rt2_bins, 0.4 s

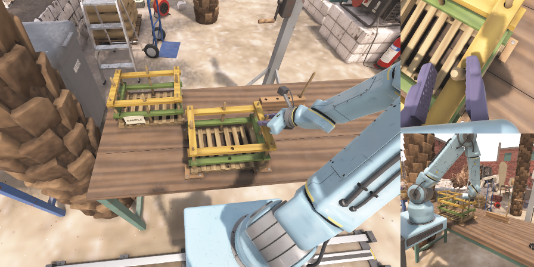R 455 -118 204, 58 49 -65, 64 -76 0, 34. Base. Head -6 54. Camera 12 177 756, 58 -6 -81, -10 -100 0

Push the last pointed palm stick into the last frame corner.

0 136 116 171 128 128 124 133 128 128 128 128 128
